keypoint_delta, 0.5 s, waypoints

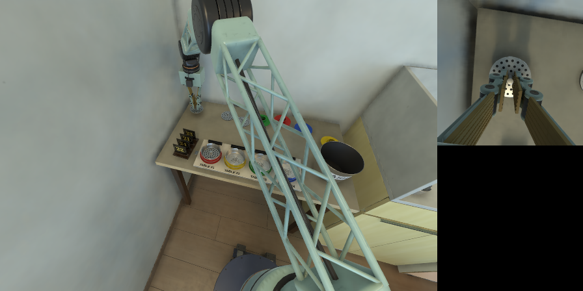R -142 697 874, 0 100 1, 97 0 -25, 11. Base. Camera 758, 0 79 62, 100 0 0

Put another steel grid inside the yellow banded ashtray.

R599469335511501494488501500 B500500500
